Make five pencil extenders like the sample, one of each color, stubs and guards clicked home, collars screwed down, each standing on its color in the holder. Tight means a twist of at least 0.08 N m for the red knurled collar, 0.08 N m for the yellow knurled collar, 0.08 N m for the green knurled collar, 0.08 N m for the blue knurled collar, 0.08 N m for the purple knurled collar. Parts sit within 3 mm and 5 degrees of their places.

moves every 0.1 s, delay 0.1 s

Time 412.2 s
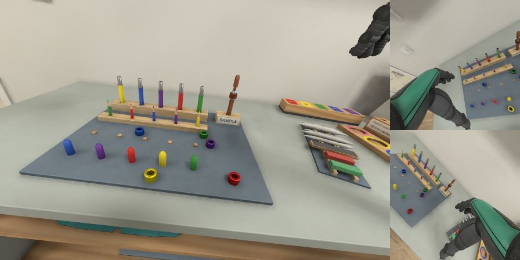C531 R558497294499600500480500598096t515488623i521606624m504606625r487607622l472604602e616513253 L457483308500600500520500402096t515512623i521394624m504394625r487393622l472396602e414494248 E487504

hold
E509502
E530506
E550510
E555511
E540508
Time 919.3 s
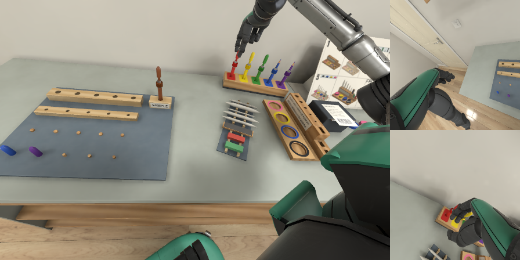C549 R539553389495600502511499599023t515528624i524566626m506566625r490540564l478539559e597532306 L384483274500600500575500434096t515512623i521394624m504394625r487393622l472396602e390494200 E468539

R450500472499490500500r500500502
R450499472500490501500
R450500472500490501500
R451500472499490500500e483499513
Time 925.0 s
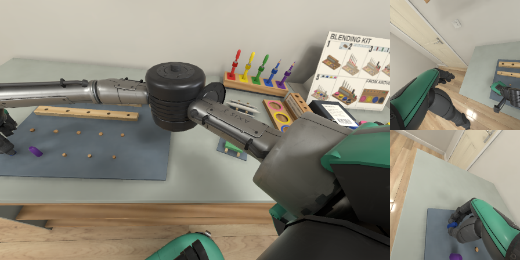C549 R387595303497600496413500549006t515535625i524555626m506556625r490540564l479539557e495542303 L384483274500600500575499434096t515512623i521394624m504394625r487393622l472396602e390494200 E468539

Rr500500497l500500498
Rl500500498
Rr500500497l500500498
hold
Rr500501498l500501498
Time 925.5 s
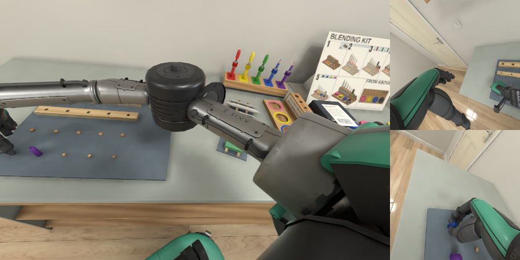C549 R387595303497600496413500549006t515535625i524555626m506556625r490540560l479539554e495542303 L384483274500600500575499434096t515512623i521394624m504394625r487393622l472396602e390494200 E468539

R500496500
R502490501500501500500
R513476506500505500500r500501499l500501499
R525465513500509500500e521481521
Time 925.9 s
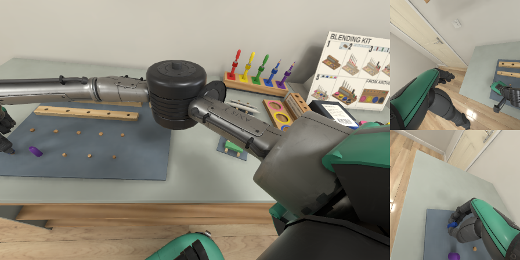C549 R389590304497600496415500552006t515535625i524555626m506556625r490541559l478541553e497540305 L384483274501600500575499434096t515512623i521394624m504394625r487393622l472396602e391494201 E468539

R536465519500510500500e530480527
R543472522500510500500t501509497i499495498m500496498r499501499e537484528
R547478523499510499500t501510497i499494498r499501498l500501499e539489526
R548480524499510499500t502511496e540490522
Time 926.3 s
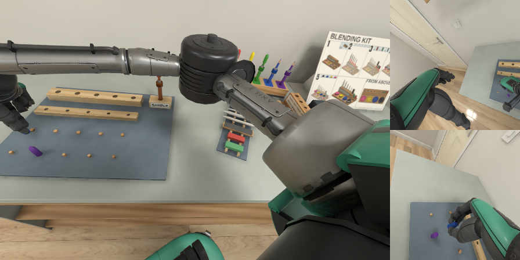C549 R405578313495600496423499564006t515535625i524555626m507556625r490542557l478541552e511533316 L384483274501600500575499434096t515512623i521394624m504394625r487393622l472396602e390494200 E468539

R548483524499510499500i498494498m499495498r500501499e541492519
R549484525500510499500r500501499e542492516
R550486525500510499500t501510497e544494514
R549486525500510499500e544495511
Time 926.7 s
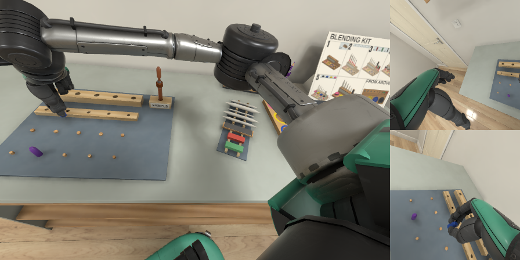C549 R426571323495600497433499574005t516536624i524555626m506556625r490543556l478542551e529530324 L384483274501600500575499434096t515512623i521394624m504394625r487393622l472396602e390494201 E468539

R549487525499510499500e542496507
R550488525499510499500e543496504
R551489525500510499500e544496502
R550490525500510499500e543498500
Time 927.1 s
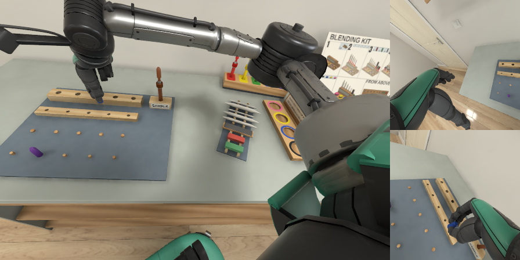C549 R446566334494600498445499583005t516536624i524555626m506556625r490543556l478542551e548529326 L384483274500600500575500434096t515512623i521394624m504394625r487393622l472396602e390494201 E468539

R550491526499510499500e543499497
R550490526499510499500e542498494
R550491525500510499500e542498491
R550491524500510500500e539500489
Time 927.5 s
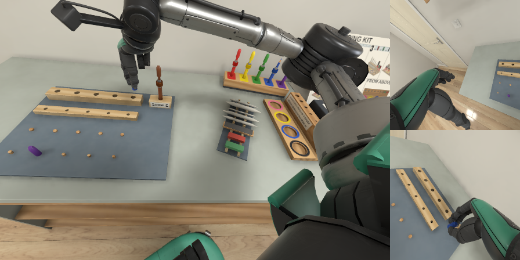C549 R467562344494600498457499590005t516536624i524555626m506556625r490543556l478542551e566528323 L384482274501600500575499434096t515512623i521394624m504394625r487393622l472396602e391494200 E468539

R550491525500510500500e537500487
R550493525500510499500e537499485
R550492526500510499500
R550493525499510499500
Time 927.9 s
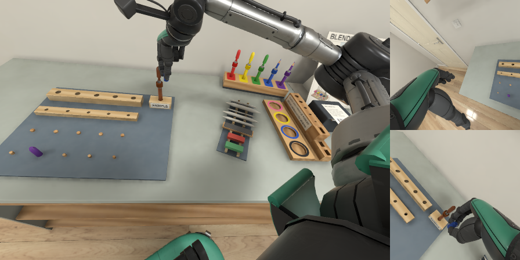C549 R488559355494600499471499596005t516536624i524555626m506556625r490543556l478542551e582528317 L384483274500600500575499434096t515512623i521394624m504394625r487393622l472396602e390494200 E468539

R549493525499510500500
R549493525500510500500
R550494525500510499500t500510497i499493497m500496498
R550494525500510499500
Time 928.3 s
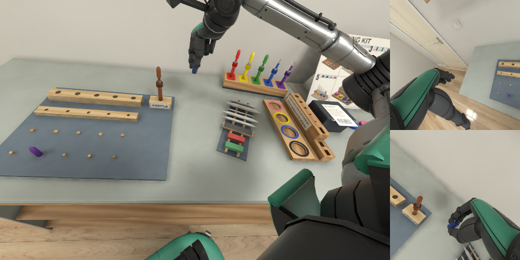C549 R509556366494600499485500599005t516536624i524555626m506556625r490543556l478542551e593530309 L384483274501600500575499434096t515512623i521394624m504394625r487393622l472396602e390494200 E468539

R550494525500510500500
R550494525500510500500
R550495525500510500500
R549495525501510499500
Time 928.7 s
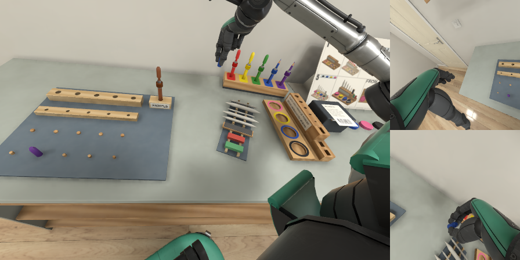C549 R530554377493600500500500600005t515536624i524554625m506556625r490543556l478542551e600530303 L384483274501600500575499434096t515512623i521394624m504394625r487393622l472396602e390494200 E468539

R549495526501510499500
R549496526500510500500
R550497525500511500500t501509497i498494498
R550496525501510500500t501510497
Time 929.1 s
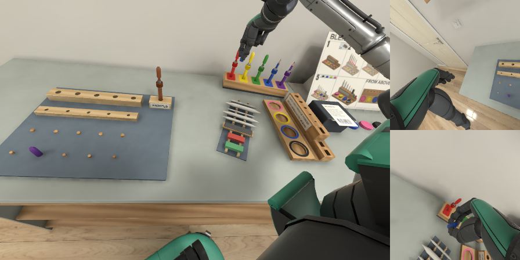C549 R551552388493600500515501599005t515536624i524554625m506556625r490543556l478542551e603531300 L384483274500600500575499434096t515512623i521394624m504394625r487393622l472396602e390494200 E468539

R550496525501510499500
R550497525500510499500
R549498525500510499500
R549499525501510500500
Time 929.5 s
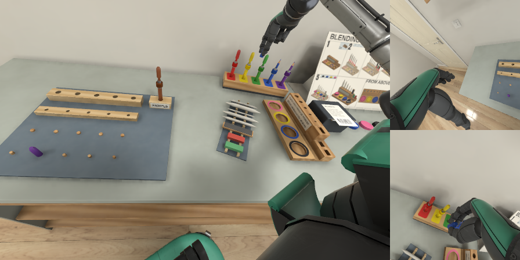C549 R573551398494600501529501596005t515536624i524555625m506556625r490543556l478542551e603530300 L384483274500600500575500434096t515512623i521394624m504394625r487393622l472396602e390494200 E468539

R549501525501510500500
R548502525501511499500e491496511
R539505520501510499500e491496510
R527506514501509499500e493498508
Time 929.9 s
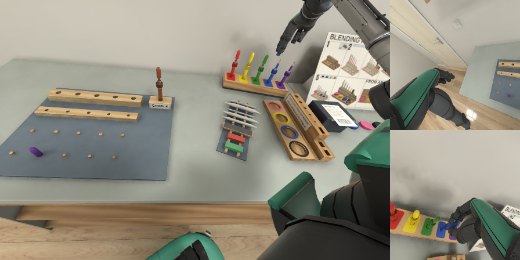C549 R592553408494600502543501590005t515536624i524555625m506556625r490543556l478542551e599530304 L384483274500600500575500434096t515512623i521394624m504394625r487393622l472396602e390495200 E468539

R514506507500506499500e495500505
R504501503
Rt501507498i499495498m500497499
hold
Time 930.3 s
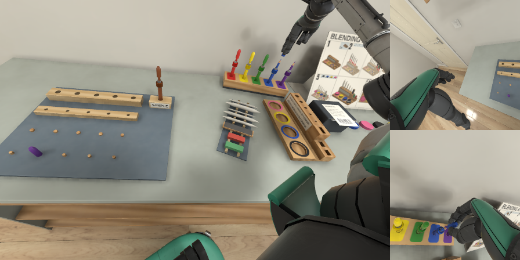C549 R596554410495600502547501588005t515535624i524555625m506556625r490543556l478542551e598529305 L384483274500600500575499434096t515512623i521394624m504394625r487393622l472396602e390494200 E468539

R500500499501500500500r500500501l501499501
R500500500
R499501501500500498500t501510497i498493498m500496498
R497504501500500495500t501511497m500495498r500500499
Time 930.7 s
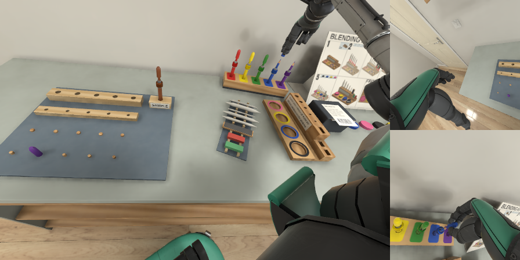C549 R596554410495600503547499588005t515535624i524555625m506556625r490543557l479541552e598529305 L384483274500600500575500434096t515512623i521394624m504394625r487393622l472396602e390494200 E468539

R497508501500500495500l500500499
R499511500
R500513500
R500515500
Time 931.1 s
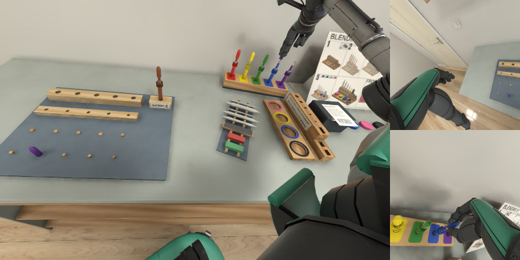C549 R595558411500600503547497588005t515536624i524555626m506556625r490543556l478541551e598530305 L384483274500600500575499434096t515512623i521394624m504394625r487393622l472396602e390494200 E468539

R500515500
R500512500
R500508499
R500506499
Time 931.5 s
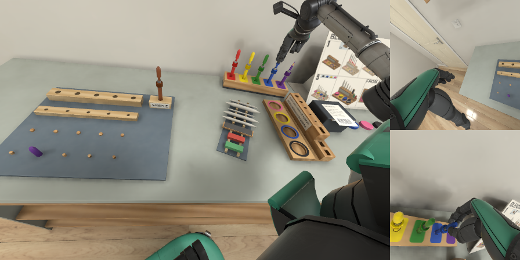C549 R595564411500600503547497588005t515536624i524555626m506556625r490543556l478541551e599531304 L384483274500600500575499434096t515512623i521394624m504394625r487393622l472396602e390494200 E468539

R500506500t501512496i498492497l500501500
R501508500t501513495m500494497
R501508501t501515495i498491496
Rt502516495m500493497
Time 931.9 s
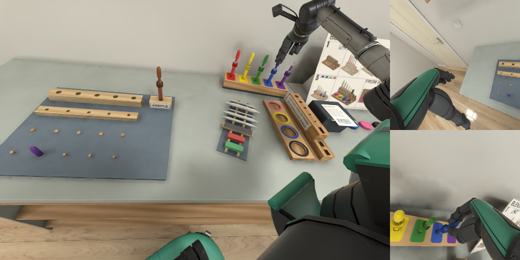C549 R595564411500600504547497588004t515536624i524554625m506556625r490543556l478542551e599531304 L384483274501600500575500434096t515512623i521394624m504394625r487393622l472396602e391494201 E468539

hold
Rm499494497
hold
R500505500t501508498i498496499m500497499
R500502500t500499500i500499500m501500500
R501498500t500499500i500501500m501501500
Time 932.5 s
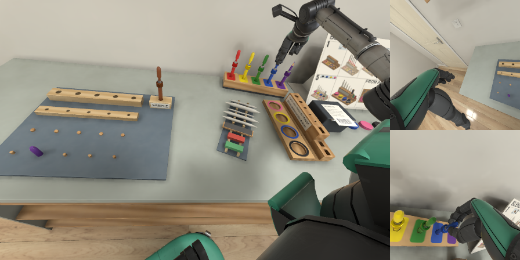C549 R595564411500600504547497588005t515535624i524554625m506556625r490543556l478542551e599531304 L384483274501600500575499434096t515512623i521394624m504394625r487393622l472396602e391494201 E468539

R501496501t500498500i500501500m500502500
R500492501t500499500i500502500m500503500
R499487500t500498500i500503500m500503500
R492481495t500493499i500510499m500508500r500500503l501498502
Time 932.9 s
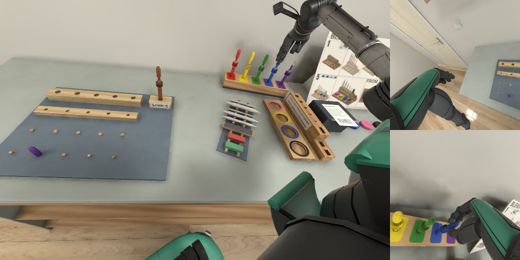C549 R595562411500600503547498588010t515533625i525556626m507558625r490543556l478542551e598531304 L384483274500600500575499434096t515512623i521394624m504394625r487393622l472396602e390494200 E468539

R479477487500498500500t500495500r500499504l500499503
R465480480500495500500i499507500r500498507l501498505
R456489475500494500500l500499503
R451498472499494500500r500500503l501498504
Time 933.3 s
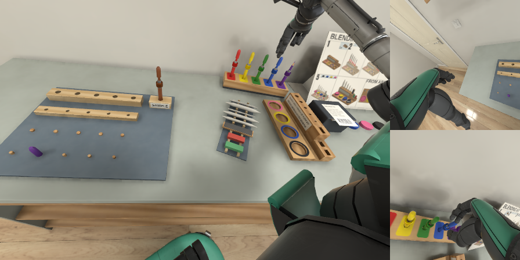C549 R585554405500600504543497590023t515528625i524566625m507566625r490541561l478540555e601530302 L384483274500600500575499434096t515512623i521394624m504394625r487393622l472396602e390494200 E468539

R449502471499494500500r500500502
R449503471499494501500r500500502l501499503
R449504471499493501500
R449505471499493501500r500500502
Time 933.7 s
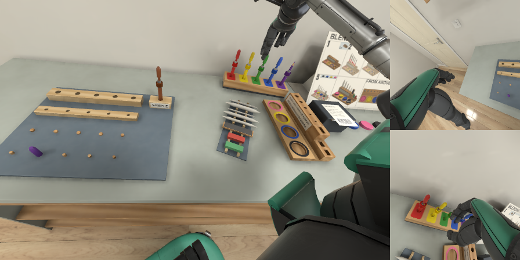C549 R564555393500600504536497593024t515527625i524566625m507566625r490541565l479539558e603531300 L384483274500600500575499434096t515512623i521394624m504394625r487393622l472396602e390494200 E468539

R449506471499494501500
R448506471499494501500
R448506471499493501500e492497511
R449506471499493500500e489496512
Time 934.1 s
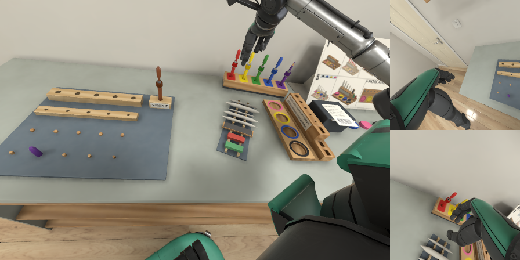C549 R542557381499600503527497596024t515527625i524566625m507566625r490541566l479538559e600531303 L384483274500600500575499434096t515512623i521394624m504394625r487393622l472396602e390494200 E468539

R450505472499494500500
R450507472499494501500
R450507472499493501500
R450507471499493500500
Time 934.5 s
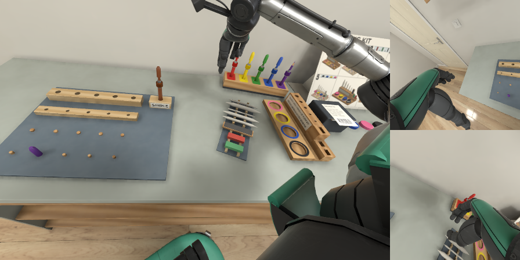C549 R521560369498600503518498598024t515527625i524566625m507566625r490541566l479538559e593530309 L384483274500600500575499434096t515512623i521394624m504394625r487393622l472396602e390494200 E468539

R450507471499494500500
R450507472500494501500e470497519
R450508472500494501500e469497518
R450507472500494501500e464498518
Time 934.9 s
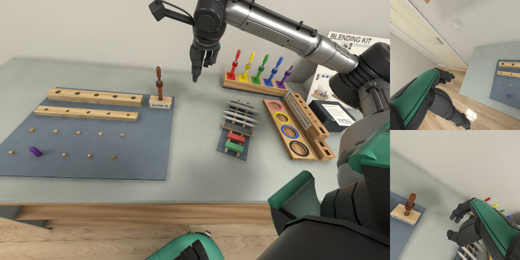C549 R500563357498600502509498600024t515527625i524566625m507566625r490541566l479538559e581529317 L384483274500600500575499434096t515512623i521394624m504394625r487393622l472396602e390494201 E468539

R450508472499494500500e460500517
R451508472499493500500e458501515
R450509472500493501500e457501512
R451509472500494501500e455501509
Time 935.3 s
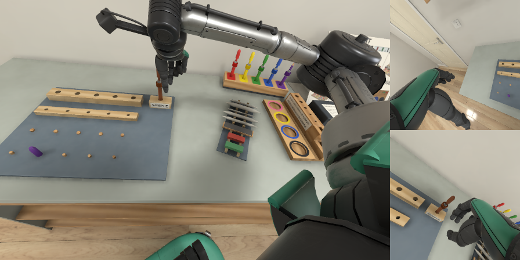C549 R479566345498600501499499600024t515527625i524566625m507566625r490541566l479538559e563529324 L384482274500600500575499434096t515512623i521394624m504394625r487393622l472396602e390494201 E468539

R450508472500494501500e453501506
R451509471500494501500e452502503
R451510471500493500500e452503500
R451510472500493500500e453503497
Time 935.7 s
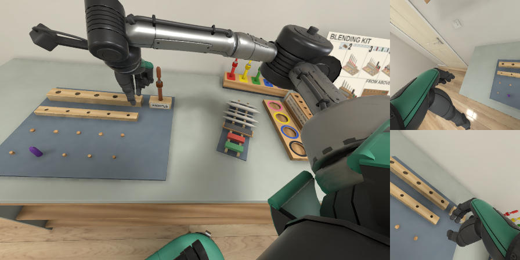C549 R458570333497600501491499600024t515527625i524566625m507566625r490541566l479538559e543530326 L384483274500600500575499434096t515512623i521394624m504394625r487393622l472396602e390494201 E468539

R450510472499494501500e453504493
R451510472500494501500e453504490
R451510472500494501500e454503486
R451512472500494501500e457505484
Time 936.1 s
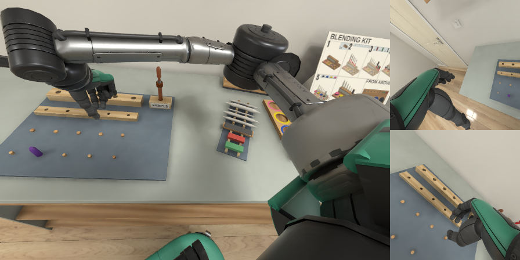C549 R437575321497600500482500598024t515527625i524566625m507566625r490541566l479538559e522532322 L384483274500600500575499434096t515512623i521394624m504394625r487393622l472396602e390494201 E468539

R451511473500494501500e457505480
R452514473500493501500e458506477
R451514473500493501500e460506474
R458515476500494502500e466507475
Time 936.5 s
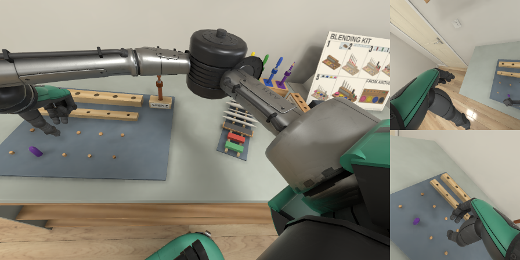C549 R416581309497600499472500596024t515527625i524566625m507566625r490541566l479538559e504534312 L384483274500600500575500434096t515512623i521394624m504394625r487393622l472396602e390494200 E468539

R469515482500494502500
R482511490500495501500
R493506497
hold
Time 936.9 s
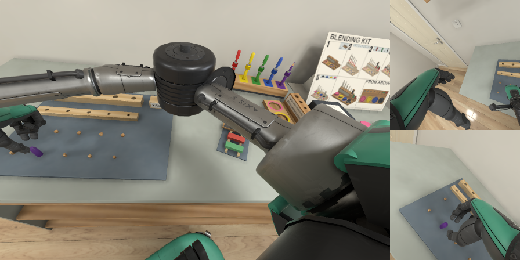C549 R404586303497600498465500594024t515527625i524566625m507566625r490541566l479538559e497536306 L384483274500600500575499434096t515512623i521394624m504394625r487393622l472396602e390494201 E468539

hold
R500499500
R499503500
R497510502
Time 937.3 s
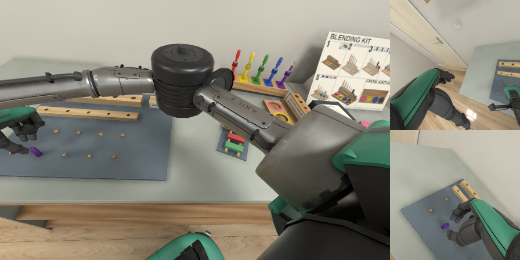C549 R404586303496600498465500594024t515527625i524566625m507566625r490541566l479538559e497537306 L384483274500600500575499434096t515512623i521394624m504394625r487393622l472396602e390494200 E468539

R496516503500500501500
R498518502
R500516500
R500512500
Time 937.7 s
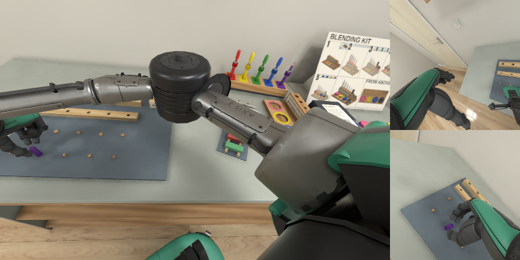C549 R403593304496600498465500594024t515527625i524566625m507566625r490541566l479538559e496540305 L384483274500600500575499434096t515512623i521394624m504394625r487393622l472396602e390494200 E468539

R500506500
hold
hold
hold
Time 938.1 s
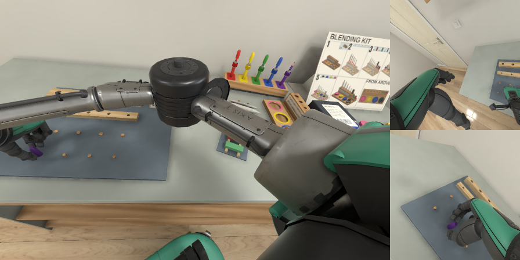C549 R403595304495600498465500594024t515527625i524566625m507566625r490541566l479538559e496541305 L384483274500600500575499434096t515512623i521394624m504394625r487393622l472396602e390494200 E468539

Rt500506500i500495500m500496501
hold
Rt500506500i500495500m500495500
Rt500505500i500495500m500494500
Rt500505500i500495500m500494500
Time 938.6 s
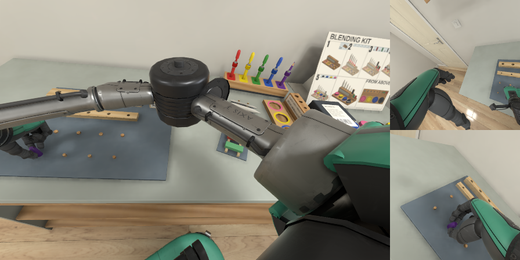C549 R403595304495600498465500594011t515534625i524560625m507560625r490541566l479538559e496541305 L384483274500600500575499434096t515512623i521394624m504394625r487393622l472396602e390494200 E468539

Rt500505500i500495500m500495500
Rt500501500i500494500m500499500
Rt500505498i500498499m499497498
Rt500509496i499497498m499496497r500500498l500501499
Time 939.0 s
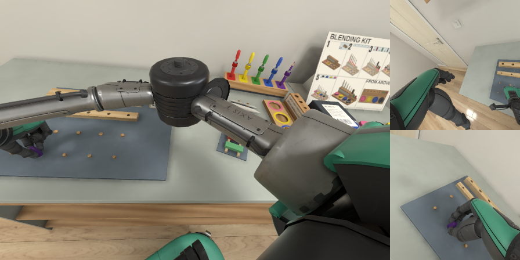C549 R403595304495600498465500594007t515535625i524556626m507557626r490541566l479538559e496541305 L384483274500600500575499434096t515512623i521394624m504394625r487393622l472396602e390494201 E468539

Rt501512496m499495498r500500497l501500497
Rt501509498m500497499
Rt501507498m500496499r500500497l501500497
Ri499496499r500500497l500500497
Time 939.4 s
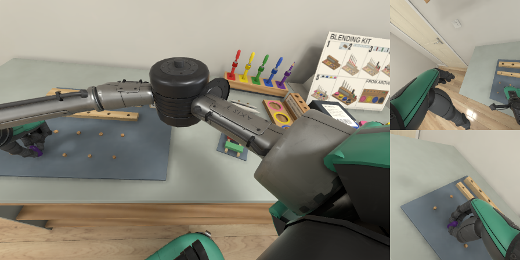C549 R403595304495600498465500594006t515537624i524557625m506557626r490541563l479539556e496541305 L384483274500600500575499434096t515512623i521394624m504394625r487393622l472396602e390494201 E468539

Rt500508498
Rr500500497l500501498
hold
Rr500501497l500501498
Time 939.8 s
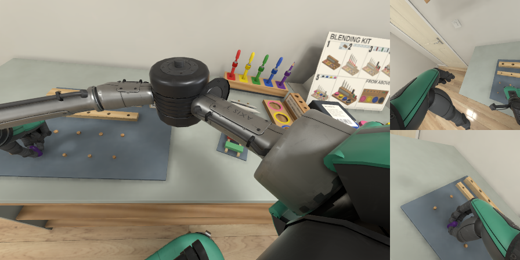C549 R403595304495600498465500594006t515537625i524557625m506557626r490541560l479540553e496541305 L384483274500600500575499434096t515512623i521394624m504394625r487393622l472396602e390494201 E468539

R500498500t501509497i499495498
R501494500r500501498l500501499
R510487505500502500500m500495498r499501498l500501499
R527479513500504500500t500509497e522488521
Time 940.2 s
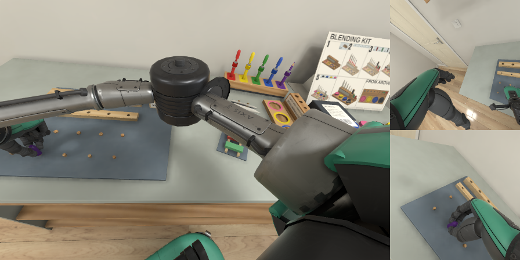C549 R404593304495600498466500594005t515537625i524557625m506557626r490542557l479541552e498540306 L384483274501600500575499434096t515512623i521394624m504394625r487393622l472396602e391494201 E468539

R542477521500505500500r499501499l500501499e534486529
R549479524500506500500t500510496r500501499e541489529
R550482525499506500500t501510497e543492526
R550484525499506499500e544493522
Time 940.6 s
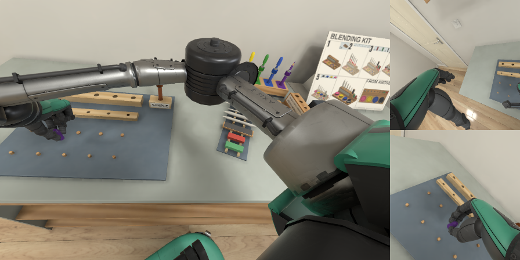C549 R423584314494600499474499597005t515537624i524557625m506557626r490543556l478542551e514535318 L384483274500600500575500434096t515512623i521394624m504394625r487393622l472396602e390494200 E468539

R551487525500506499500e545494519
R550486525500506499500e546494515
R551488525499506499500e547495512
R551487526499506499500e550495509
